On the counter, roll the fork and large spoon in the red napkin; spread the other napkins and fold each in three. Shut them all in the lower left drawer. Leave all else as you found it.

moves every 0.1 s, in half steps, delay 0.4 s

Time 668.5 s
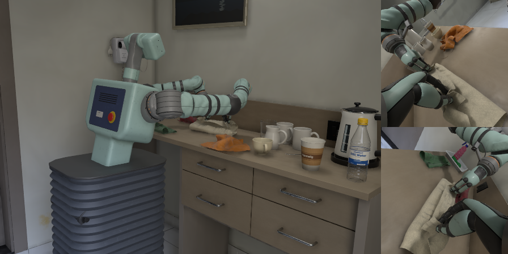C511 R552583719508600497434508575000t513536605i517549605m503544606e544549636 L524583742494600505429492570000t515462604i518450605m503460606e441549745

R509512508503500495500 L509514508
R505514506502500496500 L505516506504500499500
R503518503499500496500 L504518502504500502500
R500520500496500496500 L500520500504500502500
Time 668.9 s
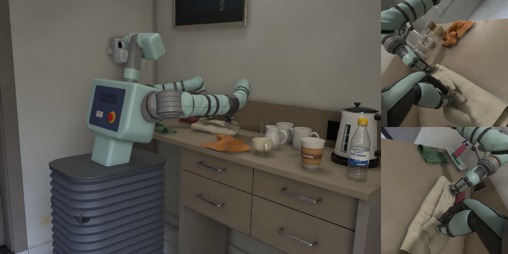C511 R556585722511599501434507575000t513536605i517549605m503544606e541549639 L527585746499600509429493570000t515462604i518450605m503460606e443550743

R499520499 L497520497504500502500
R496520498 L497520497e507504493
R495518494 L498516494
R495512494 L495512494
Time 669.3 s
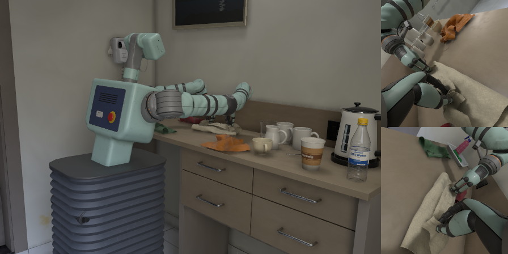C511 R558590724514599500434510575000t513536605i517549605m503544606e540551642 L529590747498599512429491570000t515462604i518450605m503460606e445551742

R495506494 L495508494
R496504496 L497502497
L497500497
R496498496
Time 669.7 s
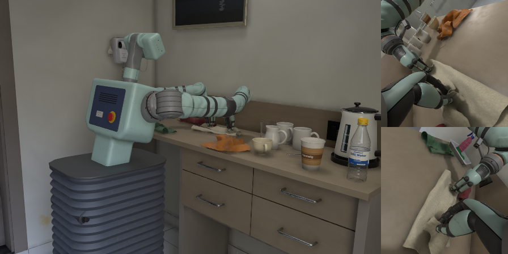C511 R557594724515599499434510575000t513536605i517549605m503544606e539553642 L529594747498599513429489570000t515462604i518450605m503460606e444552742

hold
hold
R497496497
hold
